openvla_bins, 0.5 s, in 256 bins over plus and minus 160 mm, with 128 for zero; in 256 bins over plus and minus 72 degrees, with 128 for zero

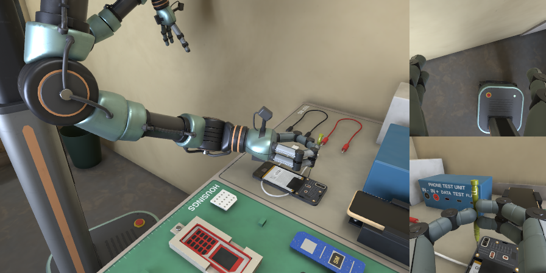R 234 31 563, 96 15 -23, -28 47 -84, 0, tips 0 -10 130, 12 6 131, -12 6 131. L -107 -361 1070, 30 69 65, 55 43 -72, 126, tips 0 75 145, 12 -74 147, -12 -74 147. Base. Camera 398, 0 -86 -51

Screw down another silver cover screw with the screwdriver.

115 134 116 128 92 106 0 128 128 128 128 128 128 128 128 128 128 128 128 128 128 128 255 128 128 128 128 128 128 128 128 128 128 128 128
